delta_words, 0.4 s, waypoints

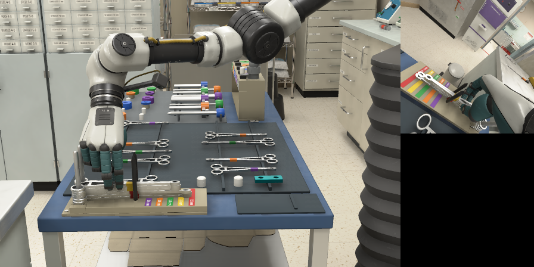R -162 372 876, 0 100 0, 4 0 -100, 8, tips 14 35 124, 23 57 125, 6 59 124, -10 43 56, -22 42 51. Base. Camera 426, 0 31 95, 100 1 0

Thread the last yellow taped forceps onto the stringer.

R right 1 down 1 near 1 tipaway 0 close 8t500501500i500500499m500500499r500500500l501499501 B500500500
